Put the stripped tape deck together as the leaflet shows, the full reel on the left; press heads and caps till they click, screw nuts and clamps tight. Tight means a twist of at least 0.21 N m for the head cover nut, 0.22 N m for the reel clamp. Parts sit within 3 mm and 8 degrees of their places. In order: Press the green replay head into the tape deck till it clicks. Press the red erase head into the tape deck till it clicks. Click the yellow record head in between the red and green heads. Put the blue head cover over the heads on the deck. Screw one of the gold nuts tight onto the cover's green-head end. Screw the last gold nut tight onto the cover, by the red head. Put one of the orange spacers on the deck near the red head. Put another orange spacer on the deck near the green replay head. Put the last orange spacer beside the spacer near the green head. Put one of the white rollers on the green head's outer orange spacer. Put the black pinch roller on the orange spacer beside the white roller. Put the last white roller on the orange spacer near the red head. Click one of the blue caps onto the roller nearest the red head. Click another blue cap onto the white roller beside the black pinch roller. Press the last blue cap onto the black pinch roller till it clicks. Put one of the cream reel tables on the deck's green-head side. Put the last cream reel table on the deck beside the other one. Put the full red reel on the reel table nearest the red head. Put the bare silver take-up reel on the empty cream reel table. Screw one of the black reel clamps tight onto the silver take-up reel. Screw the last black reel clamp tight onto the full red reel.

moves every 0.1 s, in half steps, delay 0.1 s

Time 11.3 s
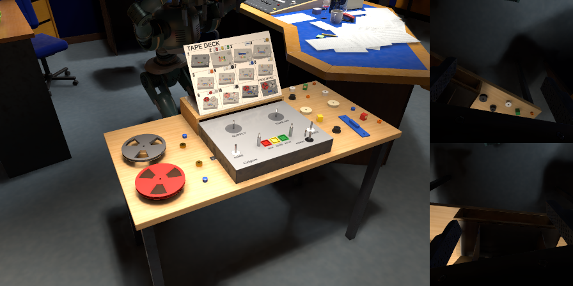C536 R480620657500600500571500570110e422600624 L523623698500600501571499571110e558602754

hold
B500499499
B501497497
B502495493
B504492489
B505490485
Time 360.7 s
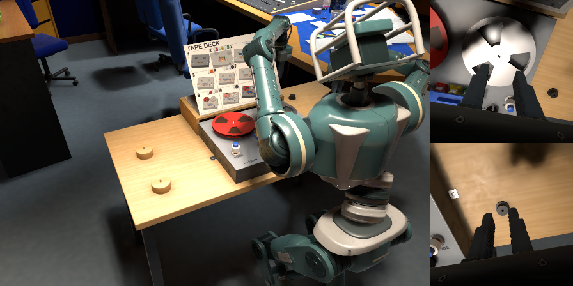C536 R633671571500600500591500542019e699639544 L565653568501600500590500543032e537598497

R501490492500480500500 L452498455500492500500
R503508488498466499500 L437500439500488500500
R506532481500450500500 L426500430500486500500
R507550475500438500500 L422498426500486500500
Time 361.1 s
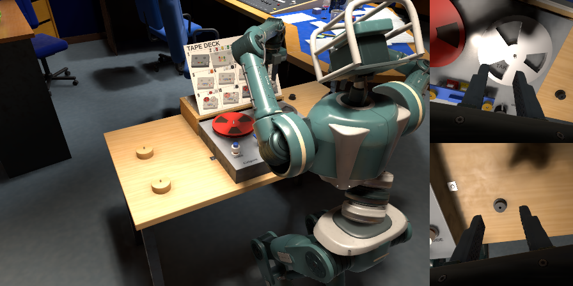C536 R633671569500600500582500558052e701639543 L554653557501600500587499550032e523590486

R508560473500430500500 L422498426500486500500
R507562470500428500500 L422500426500486500500
R509562471500426500500e522508479 L420500425500486500500e426496425
R509562469500426500500e521506479 L421498423499486502500e420512425
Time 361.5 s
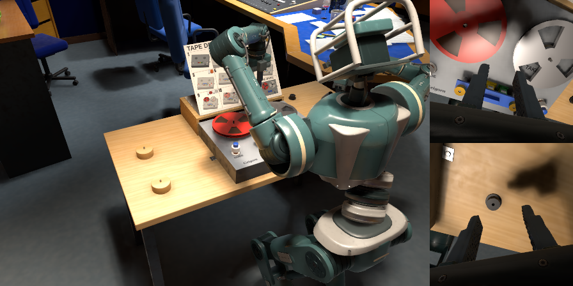C536 R635683563500600500542500591052e706642539 L537653541501600501581499558032e507586470

R509560471500428500500e519508482 L421500423497486501500e422520424
R508556473498434499500 L422500426498486499500e427528424
R504548480498452499500 L422500426498486499500e433536420
R502538490500474500500 L422500426499486502500e436546419
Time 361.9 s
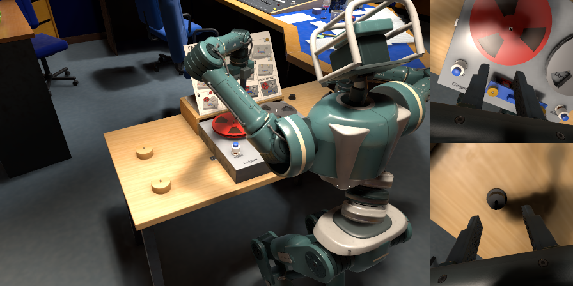C536 R636696557500600500494500600052e708644535 L521653525501600501575498566032e491592453

R502522496 L421498423499486502500e443550417
L421498423497486501500e452550417
L420500425497486501500e457560420
L420500425499486502500
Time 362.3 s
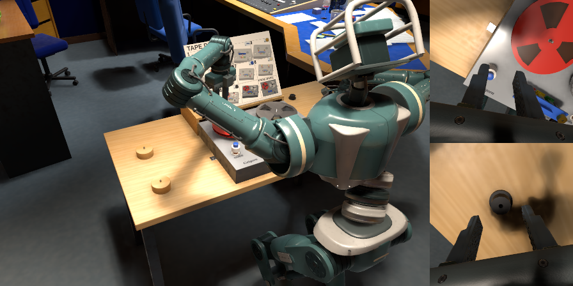C536 R637700556500600500487500599052e709645535 L504653509501600501568499574032e480604435

L420500425499484502500
L421498423498484499500
L423498426498486499500
L427500432497488501500
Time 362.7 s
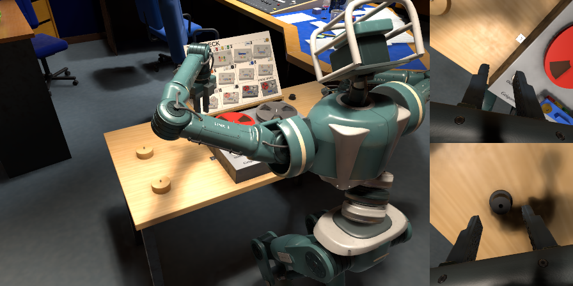C536 R637700556500600500487500599052e709645535 L488653493501600501559498581032e476617419

L445500447497490501500
L462498463499494502500
L480498482
hold
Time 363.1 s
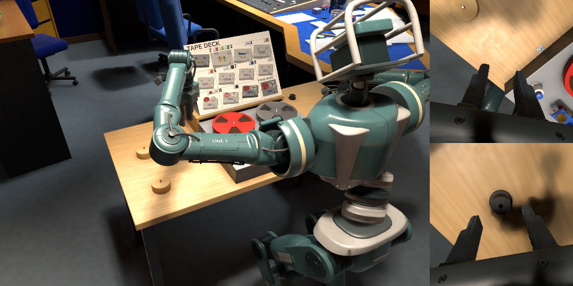C536 R637700556500600500487500599052e709645535 L478653483500600502554498584032e475625412

hold
hold
R500510500
R498524499
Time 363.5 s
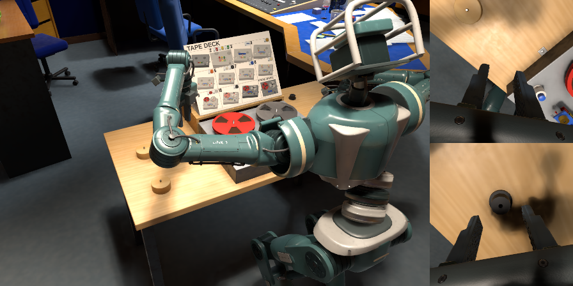C536 R637700556500600500487500599052e709645535 L477653483500600501554499584032e475624412

R498538499
R500544500
R500540500
R500530500
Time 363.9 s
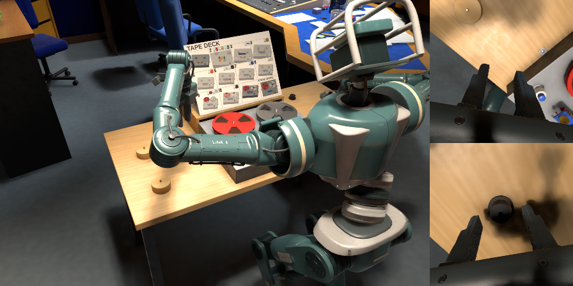C536 R636708556500600500487500599052e708647535 L477653483500600501554499584032e475624412

R501516498
R501506498
hold
hold
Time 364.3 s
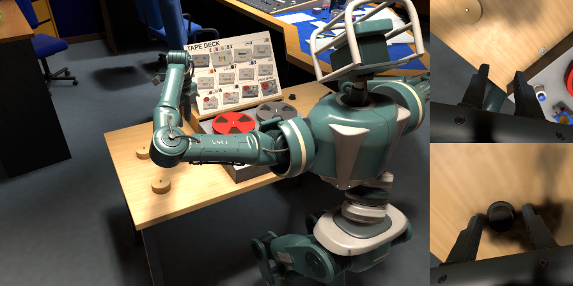C536 R636711556500600500487500599052e708648535 L477653483500600501554499584032e475624412

R500500500500500500460
R500500500500500500460
R500500500500500500460
R500500500500500500460
R500500500500500500467
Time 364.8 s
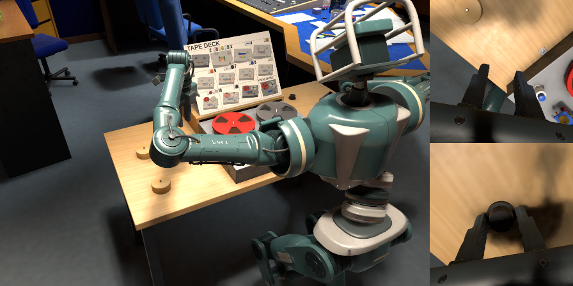C536 R636711556500600500487500599030e708648535 L477653483500600501554499584032e475624412

hold
hold
hold
R496482500
R488466501500494500500
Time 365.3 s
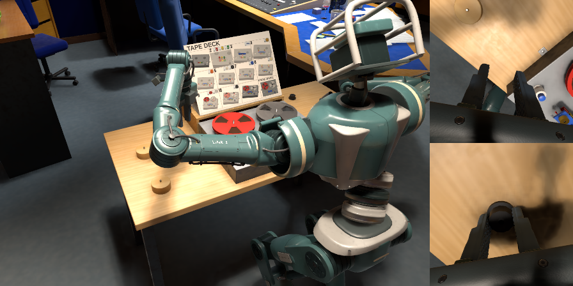C536 R636710556500600500487500599029e708647535 L477653483500600501554499584032e475624412

R475458502500474500500
R459460504500450500500
R444460503500434500500
R437460505498428499500e443494549
